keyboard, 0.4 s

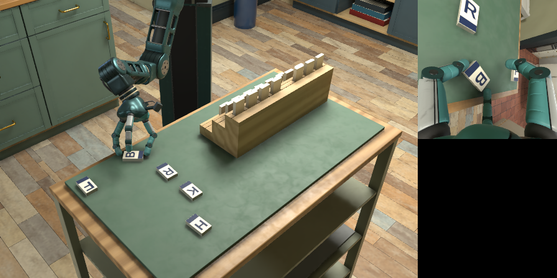R -227 879 1029, -1 64 -77, -87 -39 -31, 77, tips 0 -47 153, 40 23 152, -41 24 153. Base. Camera 1776, 0 63 78, 100 0 0

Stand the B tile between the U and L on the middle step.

> d1 w1 x17 thumb 0 11 0 index -9 -5 0 middle 8 -5 0
